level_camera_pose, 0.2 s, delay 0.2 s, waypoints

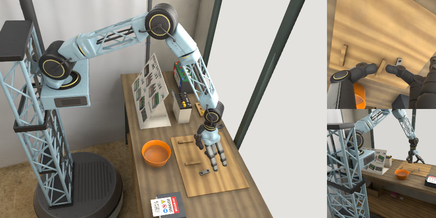R 298 1079 850, 1 100 -4, 53 -4 -85, 19, tips 0 -22 158, 30 124 157, 0 20 160, -30 125 157. Base. Camera 1168, 5 68 73, 100 -8 0
R574770462501600496553496415019t500500500i500500500m500500500r500500500 B500500500

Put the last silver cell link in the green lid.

R577779444502600496542495410019i500500501
